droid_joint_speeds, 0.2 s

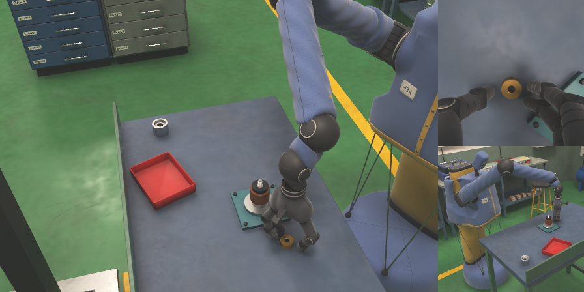R joints 126 2 -126 86 -58 37 -112, 807 113 884, 0 -1 -100, 27 -96 1, 52, tips 0 -40 176, 15 36 177, -15 33 177. Torso joints 466. Base. Camera 1359 667 1886, -40 -64 -66, -82 57 -5

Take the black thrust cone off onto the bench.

[0.16, 0.00, 0.03, -0.06, -0.09, 0.18, -0.08, 0.93, 0.000, 0.075, -0.022, 0.000, -0.058, -0.012, 0.000, -0.052, -0.012, 0.001, 0.000, 0.000, 0.00]
